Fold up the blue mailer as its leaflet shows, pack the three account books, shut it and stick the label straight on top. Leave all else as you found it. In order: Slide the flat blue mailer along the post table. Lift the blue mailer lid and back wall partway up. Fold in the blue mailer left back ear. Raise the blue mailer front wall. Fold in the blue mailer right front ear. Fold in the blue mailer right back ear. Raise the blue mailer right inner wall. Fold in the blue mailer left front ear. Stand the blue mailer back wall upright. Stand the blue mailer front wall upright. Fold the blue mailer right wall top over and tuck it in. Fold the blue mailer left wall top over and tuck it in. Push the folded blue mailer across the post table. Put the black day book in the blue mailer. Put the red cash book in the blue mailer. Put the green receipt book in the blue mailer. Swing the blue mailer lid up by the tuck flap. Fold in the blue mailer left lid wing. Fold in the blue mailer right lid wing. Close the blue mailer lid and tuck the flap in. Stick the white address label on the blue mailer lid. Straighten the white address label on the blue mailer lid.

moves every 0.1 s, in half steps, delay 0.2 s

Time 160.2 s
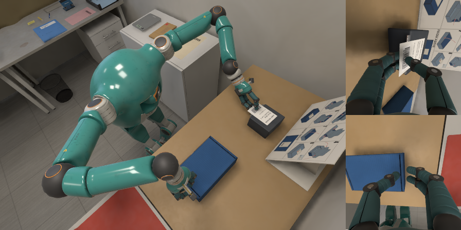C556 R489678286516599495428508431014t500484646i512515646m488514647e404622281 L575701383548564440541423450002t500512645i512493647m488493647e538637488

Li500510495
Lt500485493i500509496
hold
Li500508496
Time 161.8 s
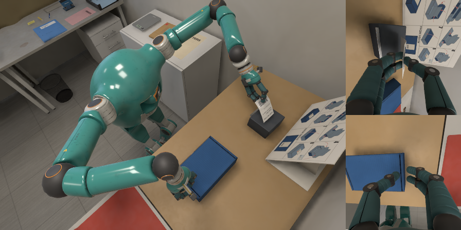C556 R489678286516598495428508431014t500484646i512515646m488514647e404622281 L576676376545569444544428446000t500507645i512494645m488495646e537626484

L410496419498498500500e514484415
L410500421498496500500e510484406
L408498420
L406500418
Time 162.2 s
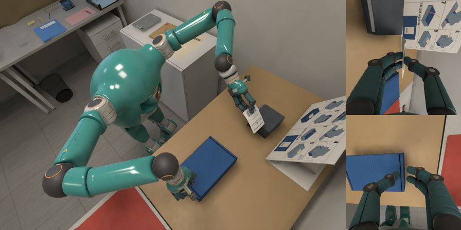C556 R489679286516599495428508431014t500484646i512515646m488514647e404622281 L558674360547569445544427447000t500507645i512494645m488495646e539622469

L410504419500498500500e490488389
L410504419499498498500e478488384
L410506421499498498500e470490386
L410506421
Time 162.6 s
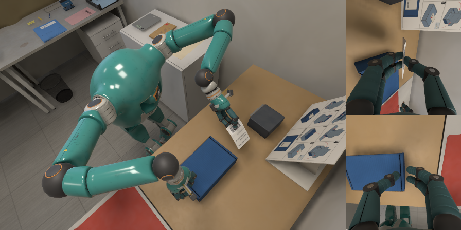C556 R489679286516599495428508431014t500484646i512515646m488514647e404622281 L537674342548568445545427449000t500507645i512494645m488495646e539619446

L410508419500498500500
L410510419498498500500e444504392
L408508419498498500500e432504395
L415508426e432508408
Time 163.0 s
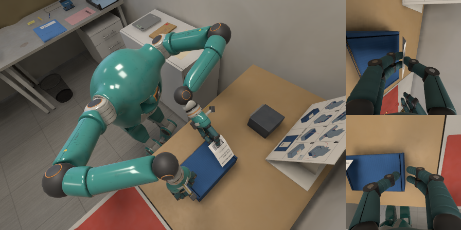C556 R489678286516599495428508431014t500484646i512515646m488514647e404622281 L517676324549568445545426450000t500507645i512494645m488495646e531619421

L447506454
L483502486498500500500
hold
hold
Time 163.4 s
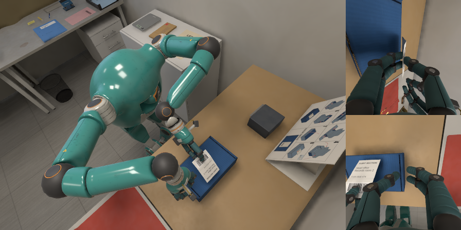C556 R489678286516599495428508432014t500484646i512515646m488514647e404622281 L502677312550567446546426451000t500507645i512494645m488495646e518620402

L500514500
L498526500
L500526500500498498500
R507502504 L500520500
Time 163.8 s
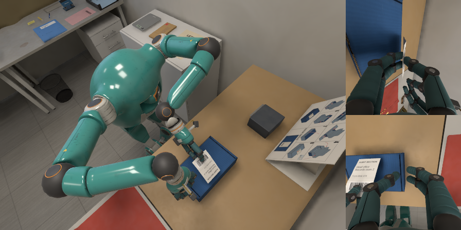C556 R489678286516599495428508431014t500484646i512515646m488514647e404622281 L502679312550567445546426451000t500507645i512494645m488495646e518621402

R541508526502500507500 L492524506499500498500
R579516550503500513500 L486532515495500497500
R598520563502500517500 L487536520495500497500
R592522561503500515500 L488536518497500497500
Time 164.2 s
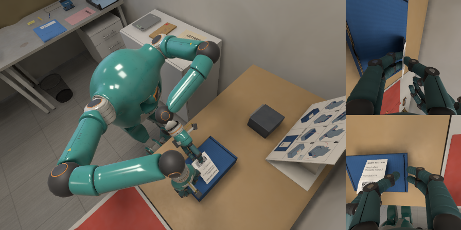C556 R495680290513599496427507432014t500484646i512515646m488514647e409622282 L501685313552565445544424452000t500507645i512494645m488495646e518623400

R559542555502500511500e586510529 L487538513
R522562544501500506500e546514515 L489536510502500500500
R504556526e522518503 L492522506
R500542508e507514498
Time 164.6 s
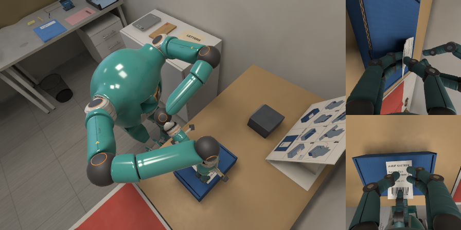C556 R511688302503600497427500432014t500484646i512515646m488514647e434623288 L499693317553563444543423454000t500507645i512494645m488495646e518628399

R500538500 L500500500
R500534500
R500522500
hold
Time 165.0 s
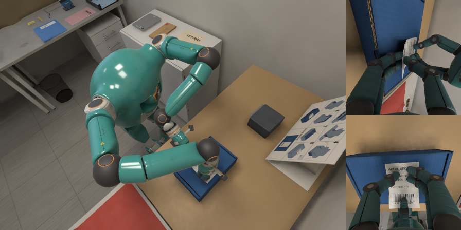C556 R511697304502600497427500432014t500484646i512515646m488514646e437626288 L498694317553564444544423453000t500507645i512495645m488495646e518629398

Rm500501501
Ri500499500
hold
hold
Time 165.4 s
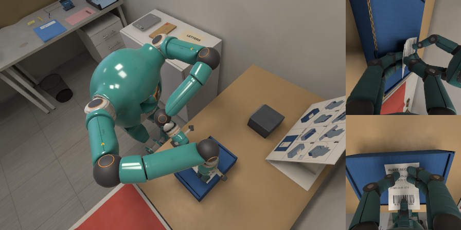C556 R511697304503600497427500432014t500484646i512515646m488514646e437627288 L498695317553564444544423453000t500507645i512495645m488495646e518629398

Rt500500499 L500496500t500493497i500504499m500505498
Ri500499501 Lt500499500i500501500m500501500
Rm500502502 L500494500t500501500i500498500m500499500
Rm500502502 L502494499i500499500
Rt500501500i500499500m500500501 L502494499t500501499i500498499m500499499
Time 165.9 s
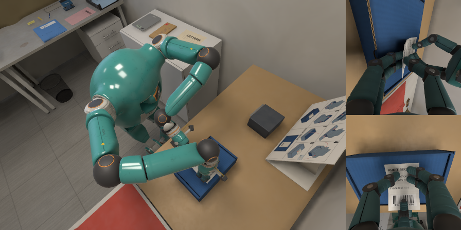C556 R511697304503600497427500432013t500484645i512515646m488514646e437627288 L498694317553564444544423453000t500508645i512494645m488495646e518629398

Rt500500501i500501500m500501501 L502494499t500502499i500497499m500498499
Rm500502501 Lt500509500i500489500m500489499
L500498500i500487501m500487500
Ri500501501 Lt500507501i500487501m500488500
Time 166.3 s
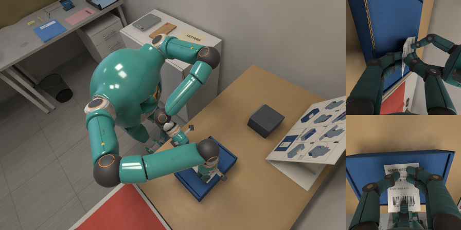C556 R511697304502600497427500432012t500485645i512514646m488513646e437627288 L498693317553564444544423453000t500510645i512492645m488492646e518628398

R498514500m500502501 Li500490500m500492500
Rt500498501 Lm500500501
Rm500503502 Li500496500m500503500
Li500498500m500505500
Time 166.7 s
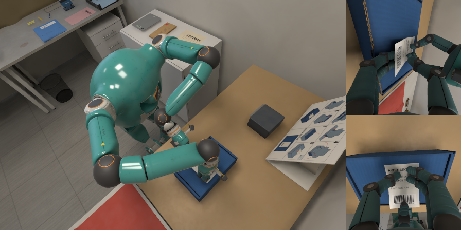C556 R511697305503600497427500432012t500485645i512514646m488514646e437627288 L498693316553564444544423453022t500518645i512479647m488478646e518628398

Li500504500m500504500
Rt500497501 Li500506500m500503500
Li500506500
Rm500504502
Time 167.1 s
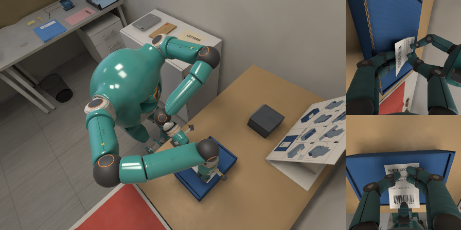C556 R511697305503600497427500432012t500485645i512514646m488514646e437627288 L498693317553564444544423453023t500519646i512476646m488482647e518628398

Ri500502501
hold
Rt500497501
Rt500496501m500505502
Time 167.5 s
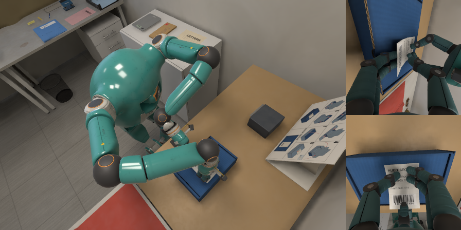C556 R511697305503600497427500432012t500485645i512514646m488513646e437627288 L498693317553564444544423453019t500519646i512482646m488483647e518628398

Ri500502502 L502502499m500500499
Rm500505503
Rt500497502 Lm500499499
Rm500506503 Lm500499500
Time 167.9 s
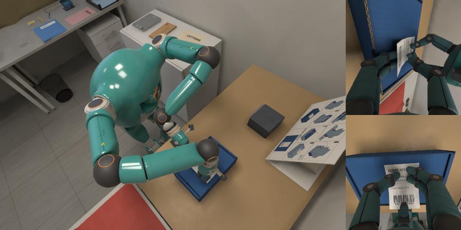C556 R511697305503600497427500432012t500484645i512514646m488514646e437627288 L498693317553564444544423453019t500519646i512482646m488483647e518628398

Ri500503501 L500500498
Rt500498501m500506502
L494500507
L483500519e498490501
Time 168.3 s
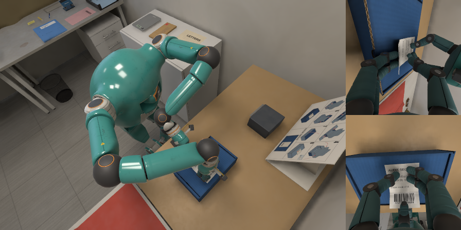C556 R511697305503600497427500432014t500484646i512514647m488514647e437627288 L498693317553564444544423453019t500519646i512482646m488483646e518628398

Rt500498500m500506502 L475500527e494490499
L472500532t500501500m500499500e494490499
L477492538501500502500
L489484545503500505500t500501500i500499500
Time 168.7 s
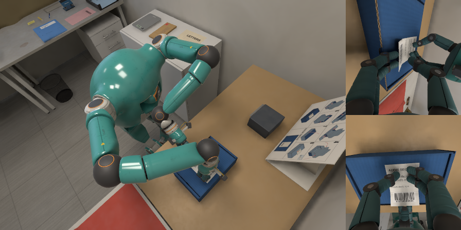C556 R511697305503600497427500432014t500484646i512515647m488514647e437627288 L495693320553564444544423453019t500519646i512482646m488483646e518627398

R485502513 L523482557508500510500t500502500i500498500m500498500
R465486535 L563484571514502518500t500501500i500499500m500499500e570480595
R464490537t500501500i500501500m500506502 L586488578515502522500t500503500i500497500m500496500e578484621
R480510522i500499499m500499499 L591490583517502523500t500501500i500499500m500499500e572488637
